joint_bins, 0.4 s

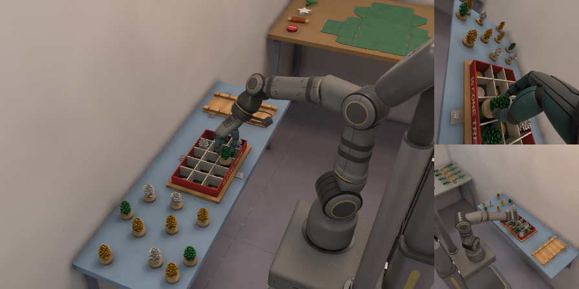R joints -28 -11 -50 118 31 57 -82, 401 -48 86, 0 0 -100, 70 71 0, 13, tips 14 22 105, 12 57 105, 5 38 53. Torso joints 420. Base. Camera 13 876 966, 31 -69 -65, -91 -41 0

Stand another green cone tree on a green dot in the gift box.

126 139 121 138 145 119 107 0 128 127 128 128 129 128 128 128 128 128 128 128 128
